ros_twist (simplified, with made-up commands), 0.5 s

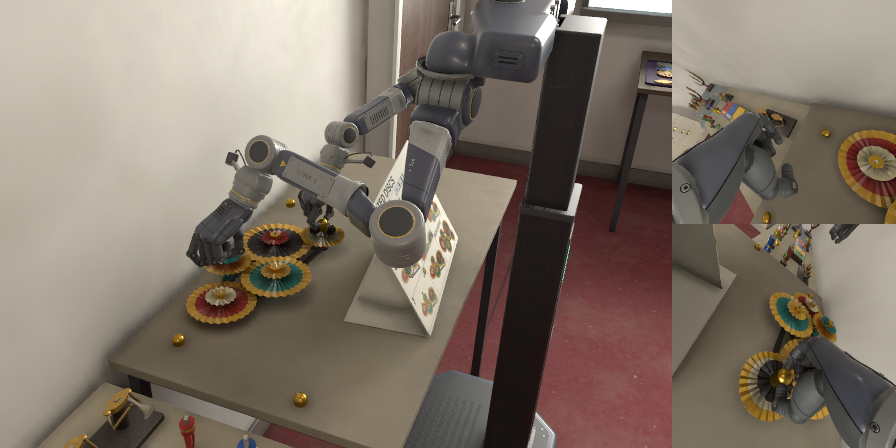R 419 55 865, 1 0 -100, 18 98 0, 11, tips 17 29 106, 18 65 107, 7 44 64, -10 41 57, -21 41 52. L 443 481 1003, -1 0 -100, -54 -84 1, 19, tips 16 -23 107, 17 -71 108, 6 -43 74, -10 -40 66, -21 -39 59. Base. Camera -201 1402 1735, 34 -79 -50, -92 -40 0

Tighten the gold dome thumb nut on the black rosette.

right_twist: {linear: {x: 0.000, y: 0.000, z: 0.001}, angular: {x: 0.00, y: 0.00, z: -0.57}}
right_gripper: {position: 0.000}
right_thumb: {thumb_x: 0.000, thumb_y: 0.000, thumb_z: 0.000}
right_index: {index_x: 0.000, index_y: 0.000, index_z: 0.000}
right_middle: {middle_x: 0.000, middle_y: 0.000, middle_z: 0.000}
right_ring: {ring_x: -0.002, ring_y: 0.001, ring_z: -0.001}
right_little: {little_x: -0.001, little_y: 0.002, little_z: -0.002}
left_twist: {linear: {x: 0.000, y: 0.000, z: 0.000}, angular: {x: 0.00, y: 0.00, z: 0.00}}
left_gripper: {position: 0.019}
left_thumb: {thumb_x: 0.000, thumb_y: 0.000, thumb_z: 0.000}
left_index: {index_x: 0.000, index_y: 0.000, index_z: 0.000}
left_middle: {middle_x: 0.000, middle_y: 0.000, middle_z: 0.000}
left_ring: {ring_x: 0.000, ring_y: 0.000, ring_z: 0.000}
left_little: {little_x: 0.000, little_y: 0.000, little_z: 0.000}
cmd_vel: {linear: {x: 0.000, y: 0.000}, angular: {z: 0.000}}
